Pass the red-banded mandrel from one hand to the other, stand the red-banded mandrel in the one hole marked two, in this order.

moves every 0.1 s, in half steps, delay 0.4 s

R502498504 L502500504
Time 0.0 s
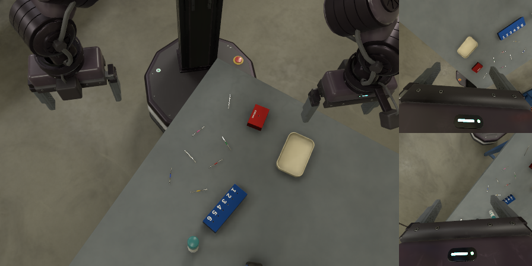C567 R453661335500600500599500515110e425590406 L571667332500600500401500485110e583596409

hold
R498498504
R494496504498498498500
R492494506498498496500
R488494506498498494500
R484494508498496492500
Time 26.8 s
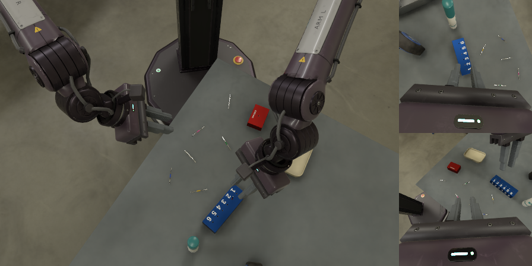C567 R490694338570571511515500401020e404631400 L529704306463591479452500588038e578625395

hold
L502498504
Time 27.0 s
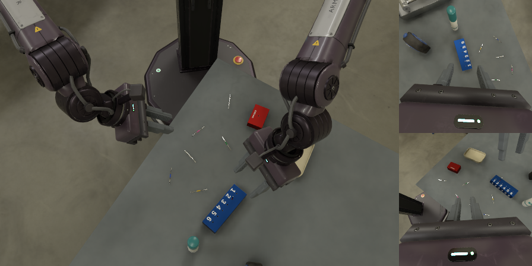C567 R490694338570571510515500401020e404631400 L531696307463590479452500587066e581620397

hold
hold
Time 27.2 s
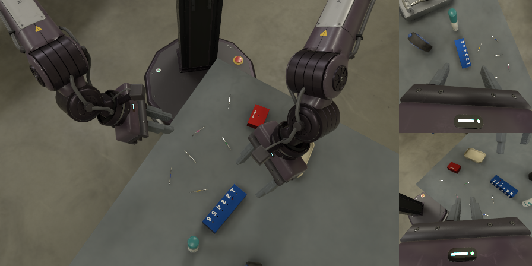C567 R490694338570571510515500401020e404631400 L532694308463590479452500588070e582618397

hold
hold
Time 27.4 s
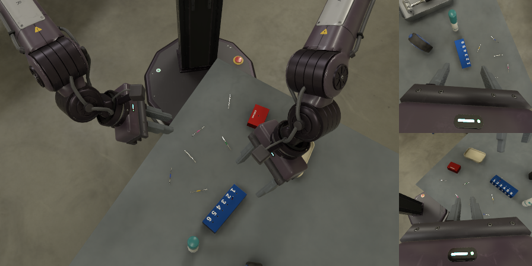C567 R490694338570571511515500401020e404631400 L532694308463591480452500588070e582618397

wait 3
L502500502
hold
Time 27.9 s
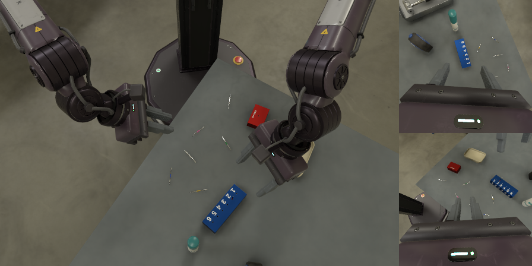C567 R490694338570571511515500401020e404631400 L532694308463591480452500588070e582618397

hold
hold
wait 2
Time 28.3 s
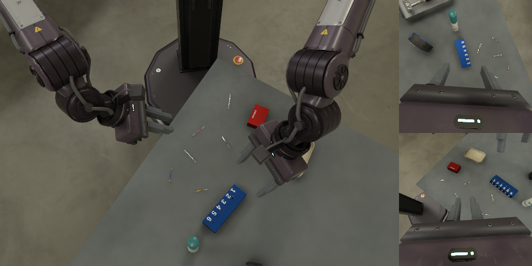C567 R490694338570571510515500401020e404631400 L532694308463591480452500588070e582619397

hold
hold
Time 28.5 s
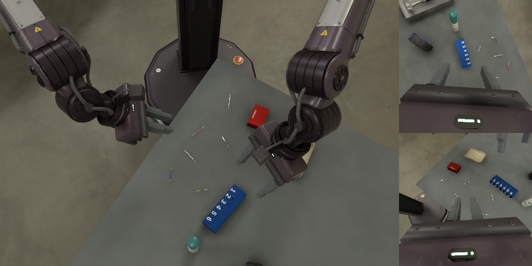C567 R490694338570571510515500401020e404631400 L532694308463591480452500588070e582619397

hold
hold
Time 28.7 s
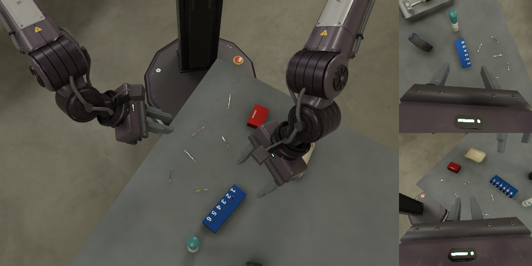C567 R490694338570571510515500401020e404631400 L532694308463591480452500588070e582619397

hold
hold
